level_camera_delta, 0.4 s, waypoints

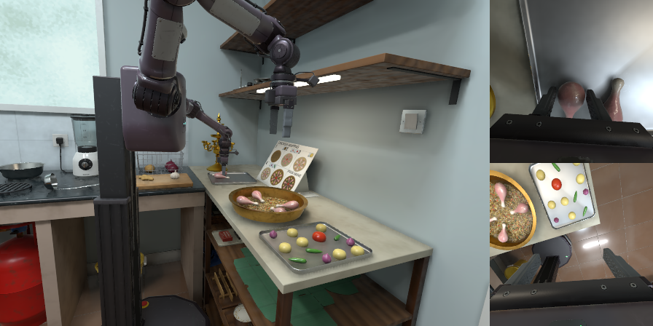R 100 36 699, 0 100 0, 17 0 -99, 110. L -129 386 1619, 0 100 0, 16 0 -99, 52. Base. Camera 410, 1 19 98, 100 -5 0

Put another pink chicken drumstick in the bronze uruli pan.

R500500500 L501500500500500500494 B500500500
